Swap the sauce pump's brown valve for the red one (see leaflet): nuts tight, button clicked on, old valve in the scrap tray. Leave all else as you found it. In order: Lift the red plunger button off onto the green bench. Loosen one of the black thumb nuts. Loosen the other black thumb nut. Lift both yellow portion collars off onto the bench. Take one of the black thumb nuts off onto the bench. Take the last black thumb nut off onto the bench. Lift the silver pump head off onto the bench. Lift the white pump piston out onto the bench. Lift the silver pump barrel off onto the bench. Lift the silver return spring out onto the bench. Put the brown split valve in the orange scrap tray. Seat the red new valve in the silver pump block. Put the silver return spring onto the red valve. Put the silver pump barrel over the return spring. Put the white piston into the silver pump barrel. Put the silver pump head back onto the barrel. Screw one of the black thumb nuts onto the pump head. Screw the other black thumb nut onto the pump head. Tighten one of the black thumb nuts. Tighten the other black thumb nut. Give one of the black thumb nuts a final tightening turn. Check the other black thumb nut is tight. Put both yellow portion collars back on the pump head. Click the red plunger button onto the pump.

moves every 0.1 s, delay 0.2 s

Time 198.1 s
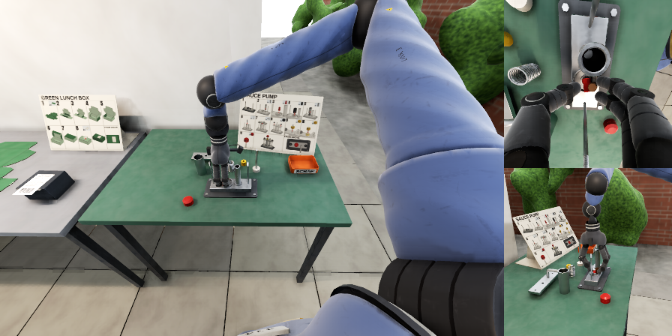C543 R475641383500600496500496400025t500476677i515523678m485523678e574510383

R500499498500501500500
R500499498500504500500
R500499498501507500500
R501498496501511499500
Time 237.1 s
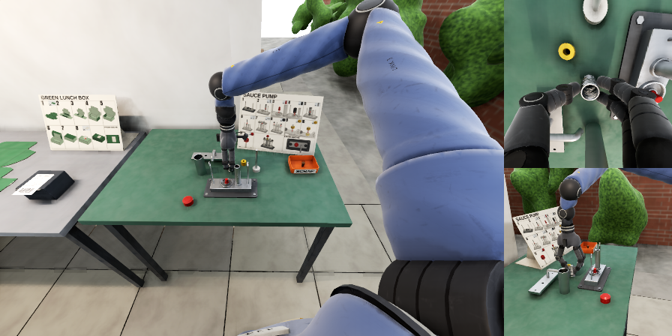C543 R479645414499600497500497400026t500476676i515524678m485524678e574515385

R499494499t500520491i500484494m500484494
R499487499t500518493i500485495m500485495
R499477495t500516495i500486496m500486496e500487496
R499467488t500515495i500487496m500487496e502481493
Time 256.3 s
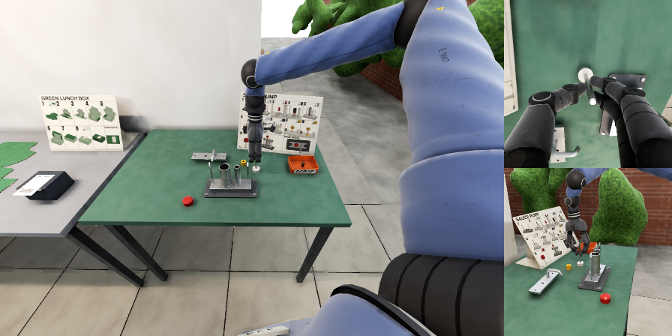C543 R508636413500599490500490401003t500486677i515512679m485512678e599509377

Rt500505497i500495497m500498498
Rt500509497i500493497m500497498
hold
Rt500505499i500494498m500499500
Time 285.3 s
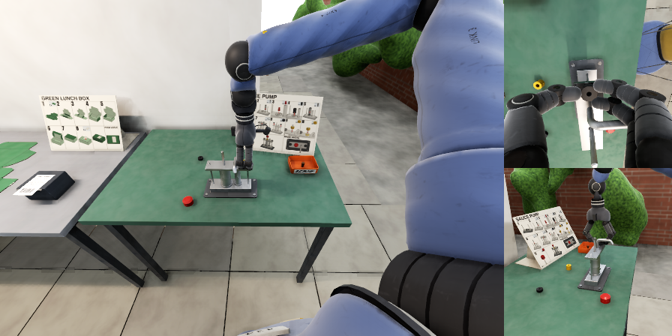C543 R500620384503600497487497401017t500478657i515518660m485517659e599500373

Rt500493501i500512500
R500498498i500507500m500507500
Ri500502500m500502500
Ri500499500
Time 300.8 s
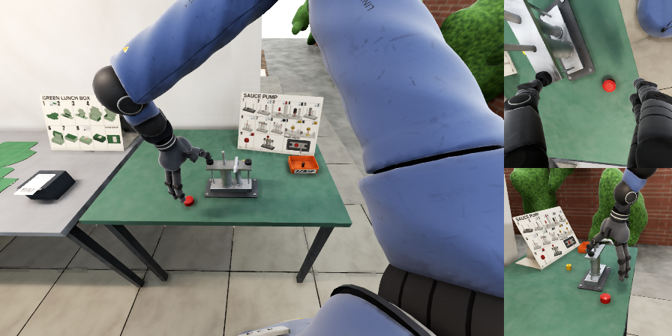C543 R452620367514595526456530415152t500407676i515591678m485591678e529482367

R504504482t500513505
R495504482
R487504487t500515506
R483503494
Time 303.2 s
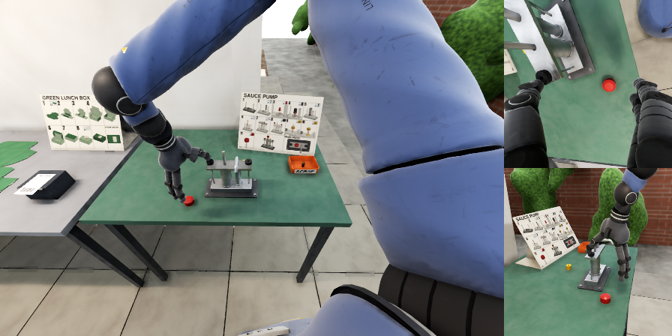C543 R452620367514595527457530415152t500409677i515591678m485591678e529482367

R504504482t500512505e509506506
R495504482
R487504487
R483503495t500515506
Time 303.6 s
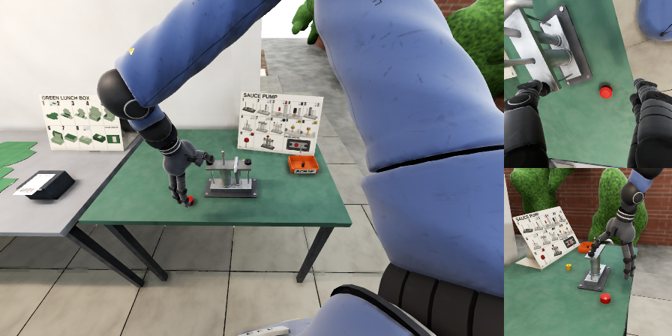C543 R455621362513595527457530415152t500406676i515591678m485591678e531480366

R484503504t500516506
R488503512t500516506
R496504516t500516506
R505504516t500515506e520507510
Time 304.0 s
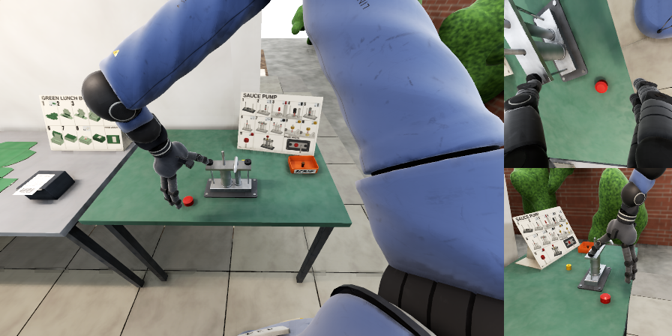C543 R449621362514596526456529415152t500406676i515591678m485591678e526481366

R513505511t500514505e526506510
R518506503e529507511
R518506493t500511504
R514505485
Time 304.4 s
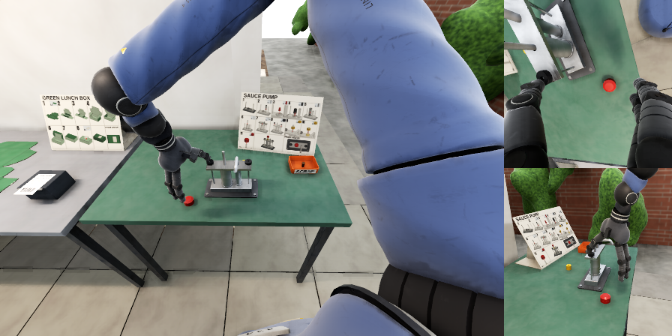C543 R452620367514595527457531415152t500410678i515591678m485591678e528481366

R504505481t500512504
R495505482
R487504488
R483503495
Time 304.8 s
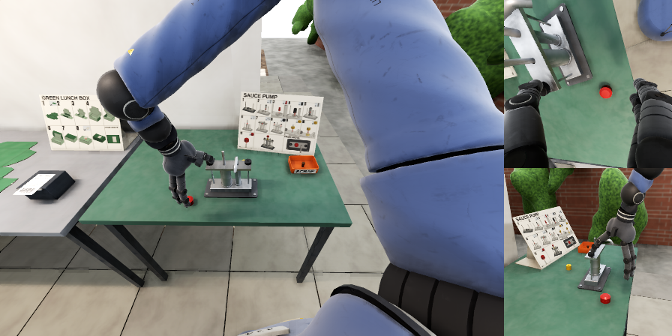C543 R455621362513595527458530415152t500407676i515591678m485591678e531480366

R484503504
R488504512t500515505e505508507
R497504517
R507502517t500509503
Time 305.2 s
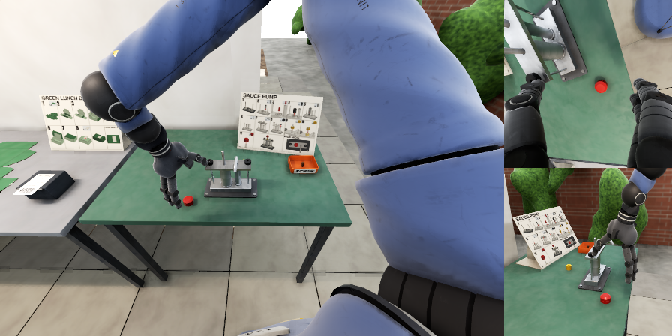C543 R449621362514596526456530415152t500412678i515591678m485591678e526481366

R516494514t500506503
R523488509t500501501
R518490504t500495499
R506494500t500493498
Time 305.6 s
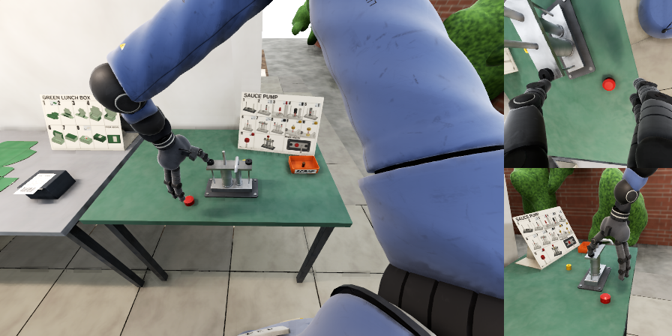C543 R453618368514595526457530415149t500420681i515591678m485591678e530480366

Rt500491497
Rt500493497
Rt500495498
hold
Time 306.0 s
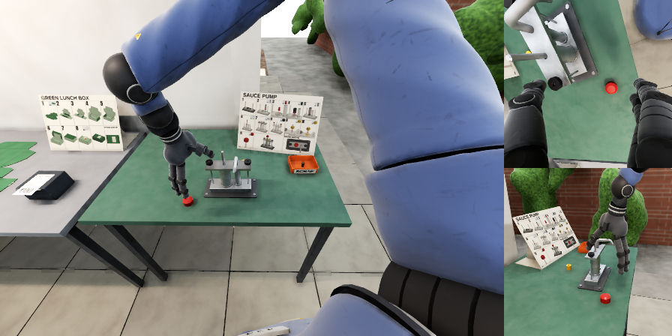C543 R455616368512596523456526414152t500411679i515591678m485591678e536480367

R501499499t500499499
hold
R499498499
R499492499
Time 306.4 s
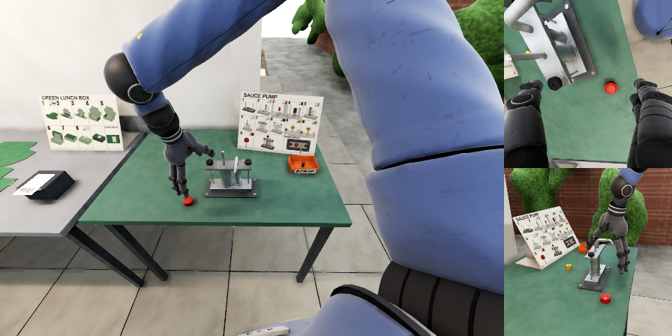C543 R455616368512597523456526414152t500408677i515591678m485591678e537480367

R502484498
R512476498e519486493
R524472498e530483491
R535477499e540487494
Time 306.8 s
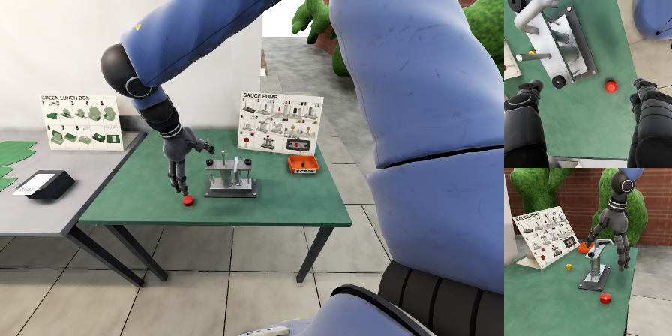C543 R456612368512597523456526414152t500408676i515591678m485591678e539478366

R542486499e544494498
R544495499e544499500
R544503498e542504502
R541511498e538509504
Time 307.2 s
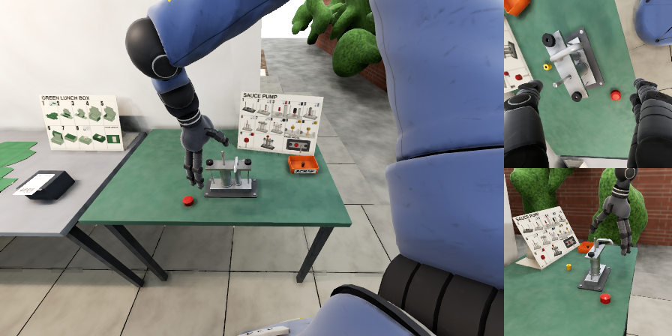C543 R473604368511597523456526414152t500408676i515591678m485591678e556471363

R537517498e532513507
R526523498e519516510
R513524499e505516511
R504517499
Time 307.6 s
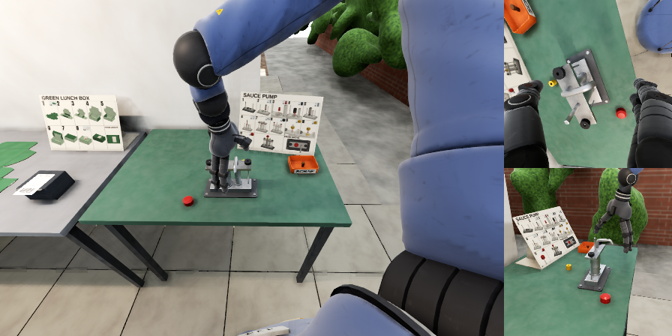C543 R490610368511597523456526414152t500408676i515591678m485591678e572475364

R500506499
R500500498
hold
hold
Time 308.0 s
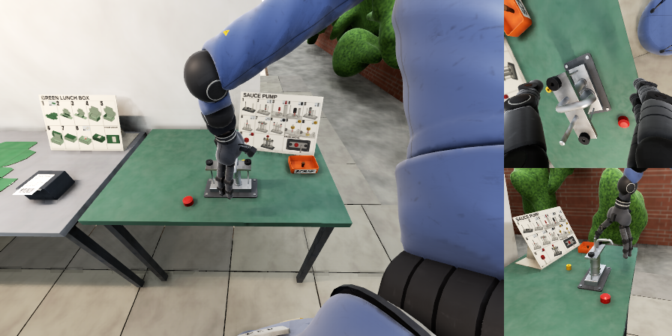C543 R492616368512597523456526414152t500408676i515591678m485591678e573479367

R499499499
hold
hold
R501507490
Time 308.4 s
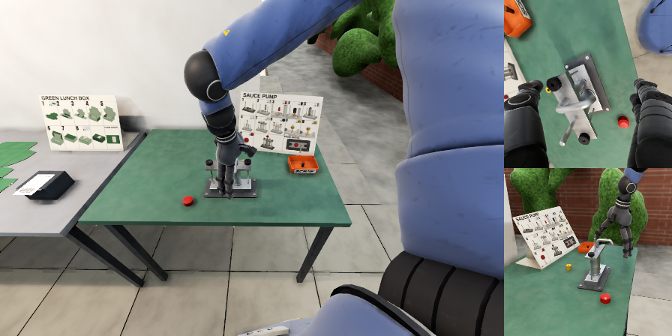C543 R492616368512597523456526414152t500408676i515591678m485591678e573479367

R503515481
R499511480
R493505482
R487502488t500508504
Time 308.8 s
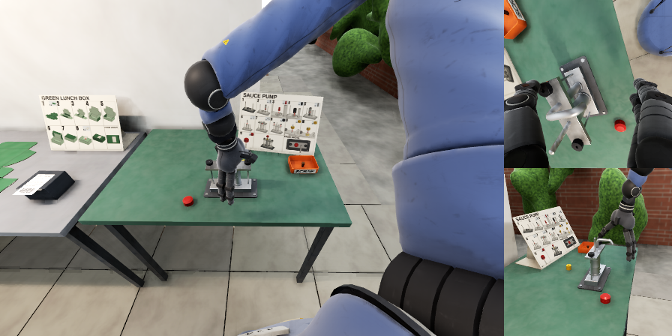C543 R493620363512596524456527414152t500402674i515591678m485591678e571480368

R483501495t500511506e489502502
R484501505t500513506
R487501512t500514506
R496502516t500514506
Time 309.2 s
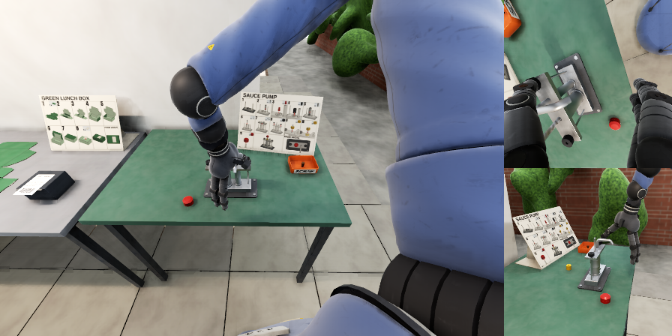C543 R488621360513596525456528415152t500401673i515591678m485591678e562479369

R505503515t500514506
R512503510t500513505
R517504503t500512505
R517504494t500511504e528507502
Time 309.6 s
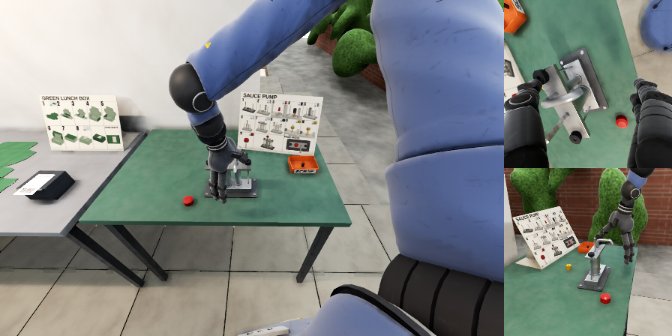C543 R488620367514596526455529415152t500407676i515591678m485591678e562480369

R512504485e520505501
R503504481e511506503
R495504482e502506504
R487503488t500513505e496506504
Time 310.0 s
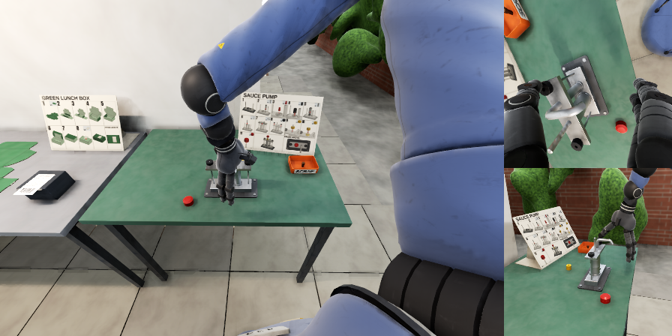C543 R493620364513595527457530415152t500406676i515591678m485591678e567479368

R482503494t500515506
R483503504
R488503512t500516506
R497503516
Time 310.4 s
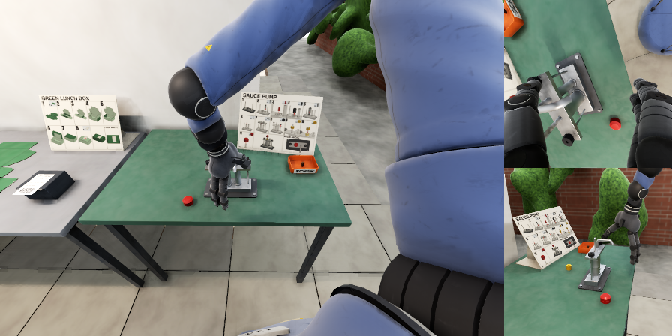C543 R487620360514596526456529415152t500406676i515591678m485591678e561478368

R506504516
R515505511t500507502
R520506503t500503501e536510504
R522507493t500501501e532509503
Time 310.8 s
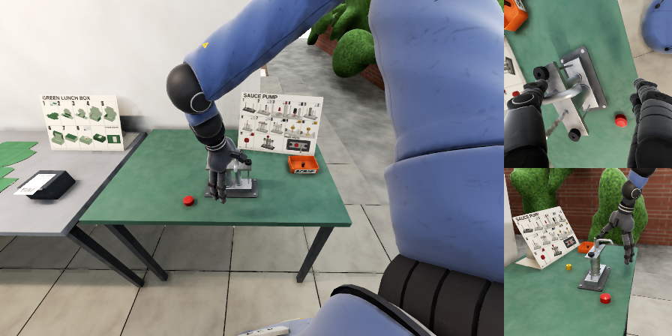C543 R487619367514595527457531415152t500416680i515591678m485591678e562479369

R516506485t500504502e525508503
R504504481
R494504482
R486503488t500510504
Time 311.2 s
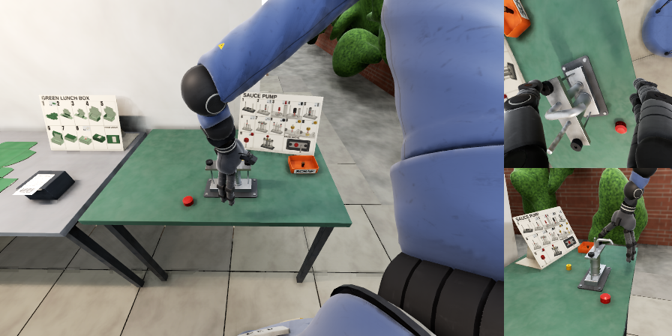C543 R493620364513595527458530414152t500407676i515591678m485591678e567479368

R482502494t500512505
R483502504t500513505
R488502512t500514505
R497503515t500515505
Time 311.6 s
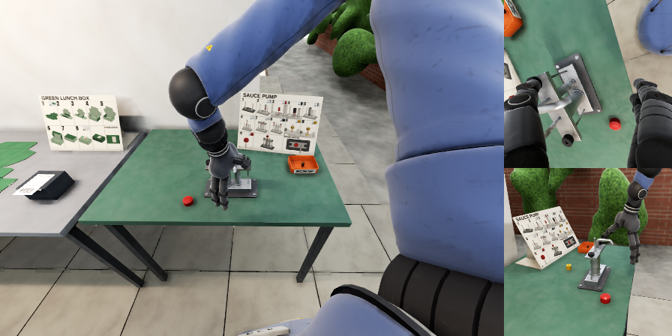C543 R488620360513596526456529415152t500404675i515591678m485591678e561479368

R505504515t500513505e523509505
R513504510
R518505503
R517505493
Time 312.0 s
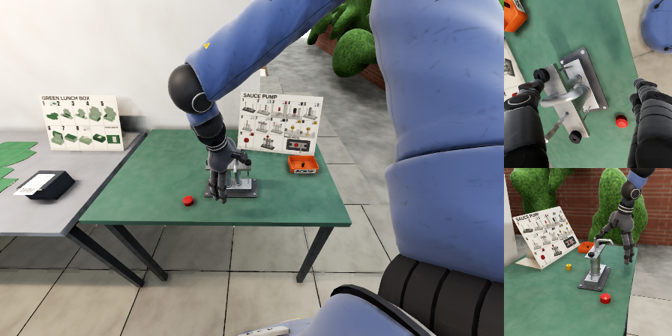C543 R487620367514595527456530415152t500410677i515591678m485591678e562479369

R512504485t500510504
R503504481
R495504481
R487503487e496504503
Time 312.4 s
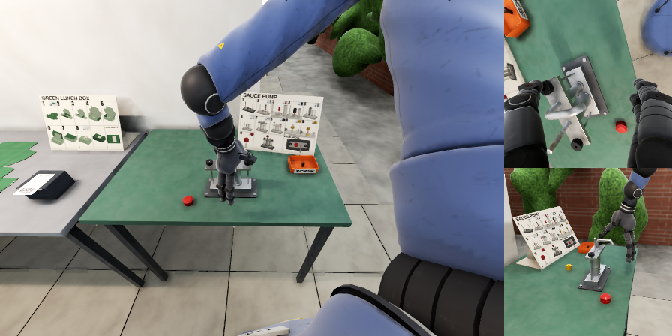C543 R493620364513595527457530415152t500407676i515591678m485591678e567480368

R482503495e494505504
R483503504t500514506e500509506
R488503512e508510507
R497503516t500514505
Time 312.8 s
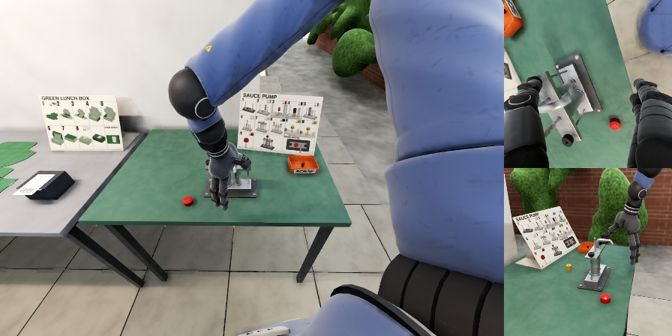C543 R487621360513596526456529415152t500406676i515591678m485591678e561478368

R506504516
R515505510t500509503
R520506503t500506502
R520506493t500506502
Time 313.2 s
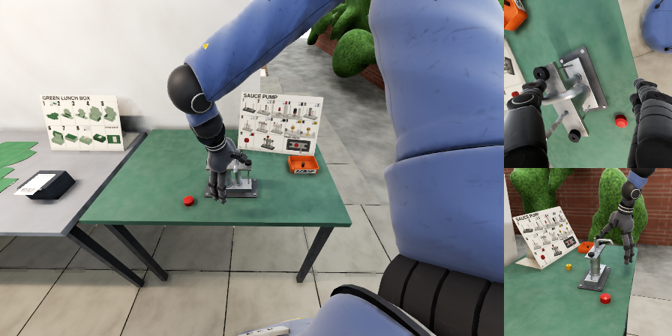C543 R487620367514595527457530415152t500413679i515591678m485591678e561479369

R514504484t500508503
R503504481e510505502
R494504482
R486503487
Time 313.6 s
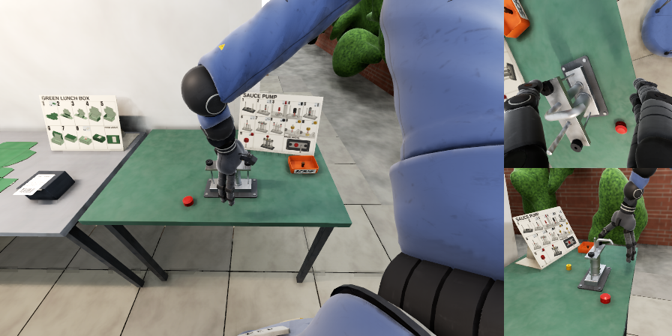C543 R493621364513595527457530415152t500407676i515591678m485591678e567480369

R482503494t500513505
R483502504
R488502512t500514505
R497503516
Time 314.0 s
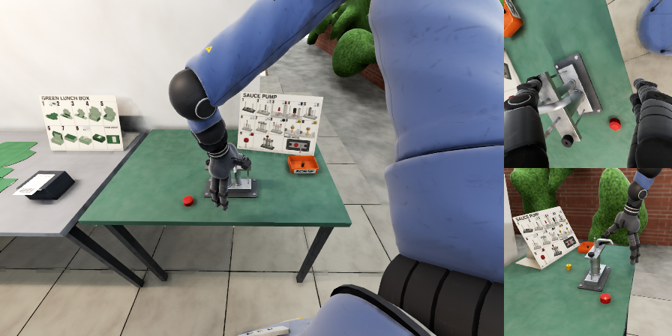C543 R488621360513596526456529415152t500406676i515591678m485591678e561479368

R506504516e525509505
R514504510
R520505502t500506502
R520505493t500505502
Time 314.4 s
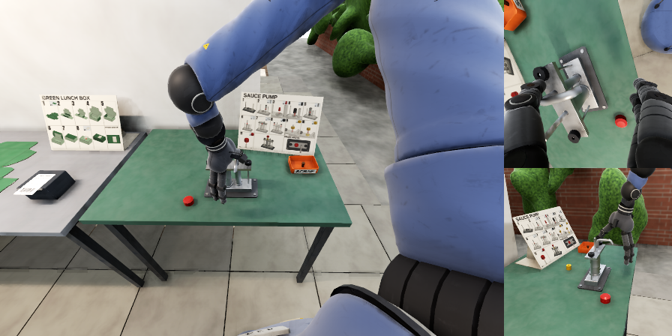C543 R487620367514595527457530415152t500413678i515591678m485591678e562479369

R514505485t500507503
R504504481
R494503482t500509504
R486503488e495504503
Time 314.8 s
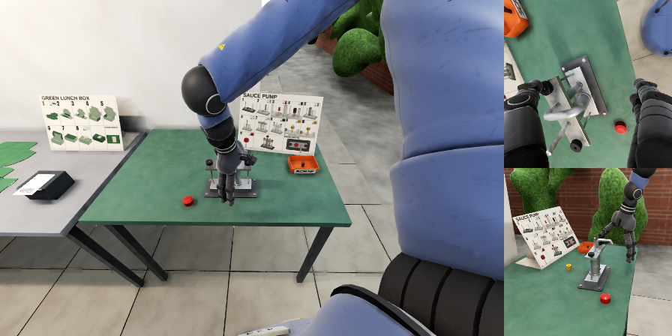C543 R493621363513596527458530414152t500407676i515591678m485591678e567480368

R482502495t500513505e493504503
R483501504t500515506
R487502511t500515506
R496503516t500514506
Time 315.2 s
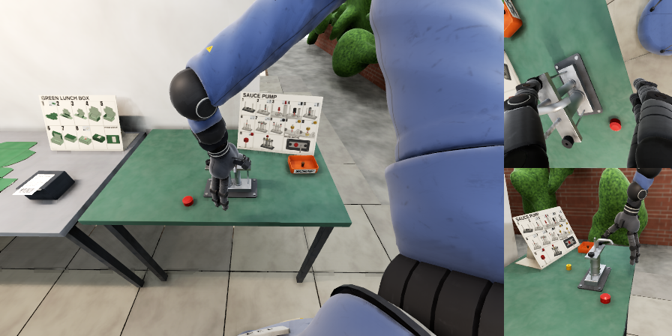C543 R488621360513596526456529415152t500405675i515591678m485591678e561479368

R504502517
R515494512
R521487507t500506502e546499496
R515489503t500501500
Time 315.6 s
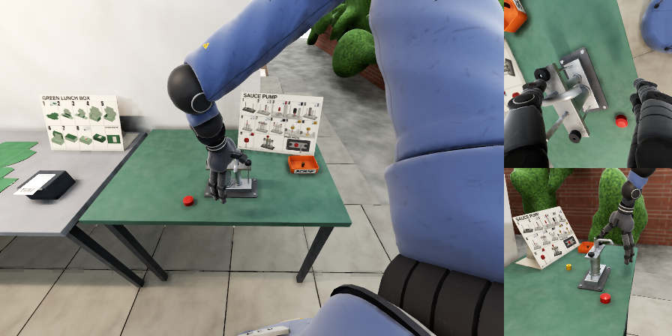C543 R488619367514595527456530415152t500415680i515591678m485591678e562479369

R505493499t500495498
Rt500491496
Rt500491496
hold
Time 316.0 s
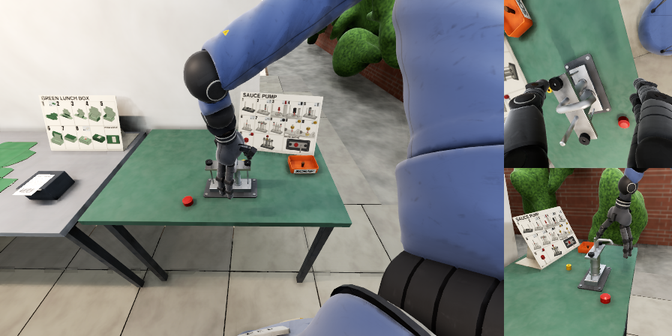C543 R492616368512596523456526414152t500416680i515591678m485591678e572478367

hold
hold
hold
R499491499t500509500i500492500m500491500
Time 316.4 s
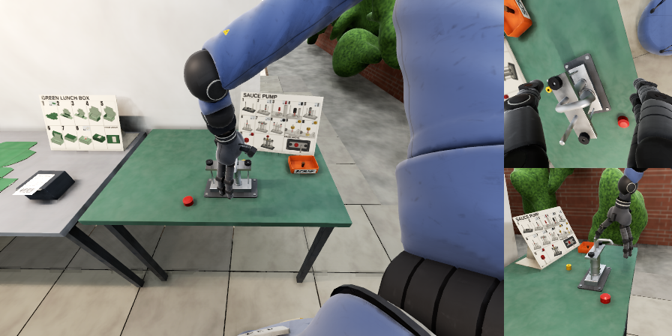C543 R492616368512597523456526414152t500409677i515591678m485591678e573478367

R499480499t500512500i500488499m500487500
R499467499500499500500t500511500i500490499m500488500
R497460499500497500500t500509500i500490499m500489500e515481483
R493466502498492500500t500507500i500488500m500488500e512485486
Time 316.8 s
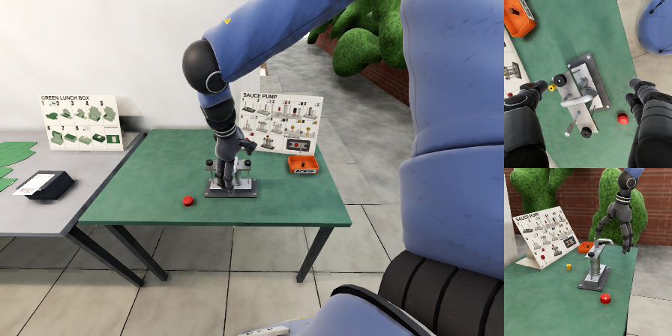C543 R492610368512597523456526414139t500419677i515580678m485580678e575476365

R488478505497487499500t500506500i500488500m500488500
R486490508496484499500t500506500i500488500m500488500
R485495508496483499500t500506500i500488500m500488500
R486498507497484500500t500507499i500488500m500488500
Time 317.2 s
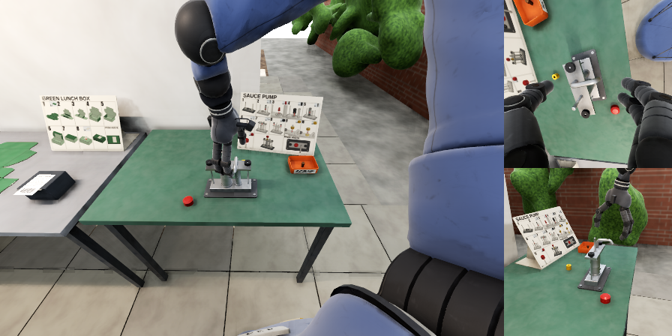C543 R489598370509597521470523407116t500428677i515567678m485566678e579470360

R486499506497483500500t500508499i500488500m500488500
R486501506496483500500t500509500i500488498m500488497e498505504
R485502507496484500500t500509500i500488493m500488492e496505504
R485503507497483500500t500510500i500488487m500487485
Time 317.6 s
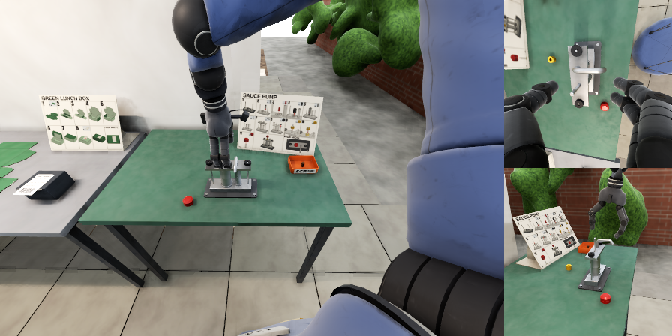C543 R482598373505598517496517402092t500437676i515552678m485551678e579472361

R486505507497483500500t500510500i500487485m500488486
R487505507497484500500t500511496i500489490m500490491
R486506506496483500500t500512489i500497495m500497496
R485508507496483500500t500512485i500498499m500498499
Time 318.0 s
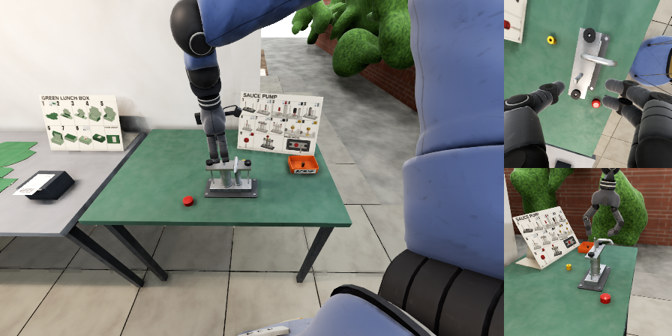C543 R476600377502599512521512403063t500449676i515534663m485534662e576474363

R485509507497483500500t500512486i500498499m500498499e489507506
R486510507497483500500t500508494i500499499m500499499
R486512506497483500500t500503504i500494498m500494498
R486516507497484500500t500494505i500499500m500499500
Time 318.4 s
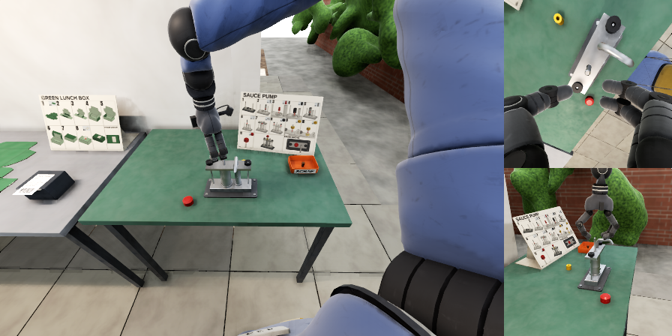C543 R470604380500600507547506412043t500466660i515531660m485530660e572476365

R486520507497485500500t500500498
R489525505497488500500t500502495m500502501
R493527502498492500500t500504495e488516511
R497519500t500503498
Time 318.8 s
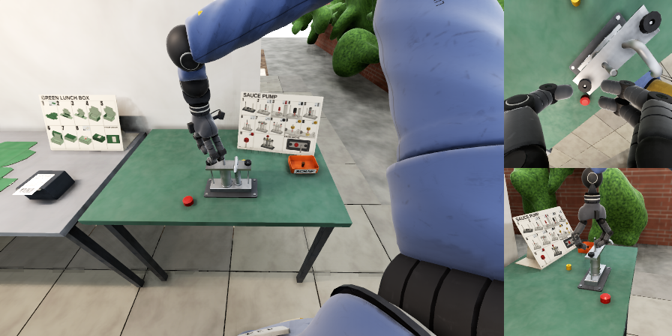C543 R464613384500600501567501425041t500465662i515529660m485529660e565481369

R499508499501499501500
R500501498
hold
hold
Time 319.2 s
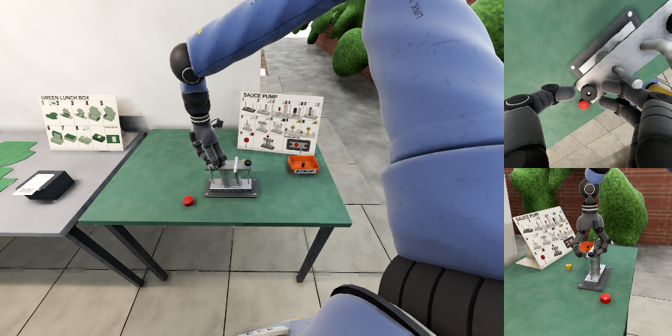C543 R463620384500600500571500429038t500469658i515529660m485529660e561486372

hold
Rt500504500i500496500m500496500
Rt500512500i500488500m500488500
Ri500488500m500488500
Rt500509500i500490500m500490500
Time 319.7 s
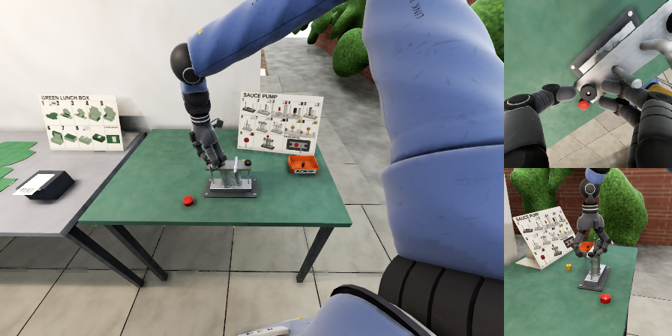C543 R463620384499600500571501429034t500471658i515527660m485527660e562486372

Rt500494500
Rt500503496i500495497m500495497
Rt500512491i500490493m500489493
Rt500520488i500485490m500484490
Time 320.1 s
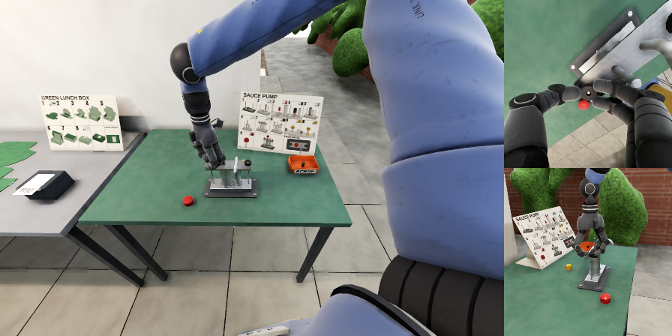C543 R463620384499600500570501429019t500476659i515517660m485517661e562486372

Rt500515492i500487493m500486492
Rt500519491i500483492m500482491
Rt500520489i500482490m500481490
Rt500519489i500482490
Rt500518490i500483490m500482490
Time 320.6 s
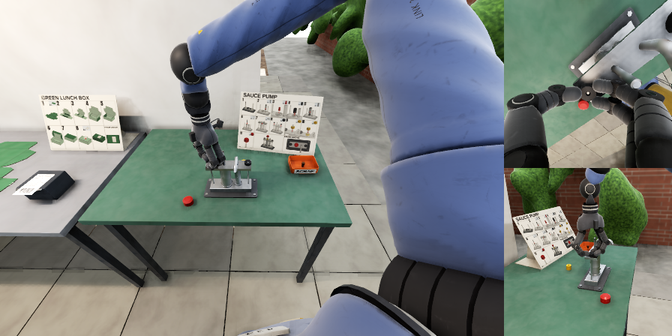C543 R463620384500600500570500429015t500479657i515516660m485517660e562486372

R499499499500503500500t500515492i500484492m500483491
R499499499500520500500i500485492m500484491
R500499499501538500500t500514493m500485492e504511506
R500499499501547500500t500513493i500486493
R500499499501548500500i500487493e505514508
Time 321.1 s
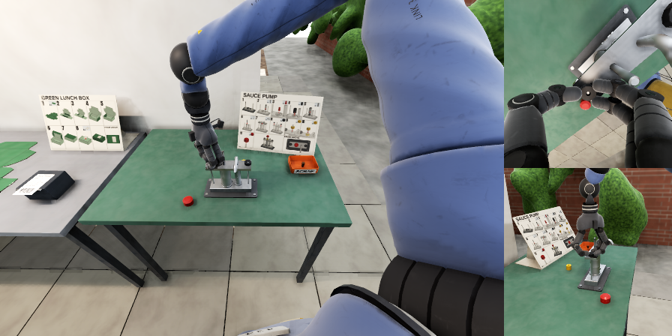C543 R463620384500600499561500421015t500479658i515516660m485517661e562487373

R500499500500548500500t500513494
R500499500500548500500t500512494m500486493e505514507
R500499499501548500500
R500499499501547499500e504513506
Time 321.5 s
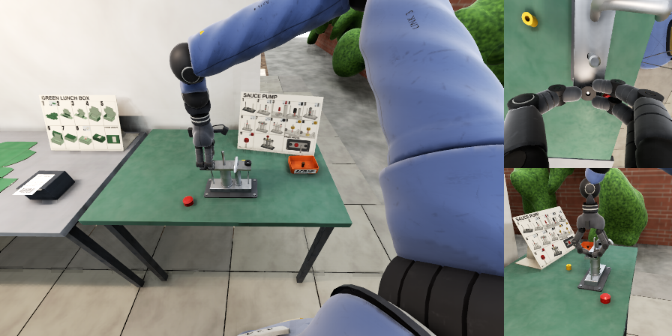C543 R463620384500600500493500400015t500479658i515516660m485517661e564492376

R500499499500547499500
R501499499500544500500e504511505
R501499499501528500500
Rt500511495i500488493
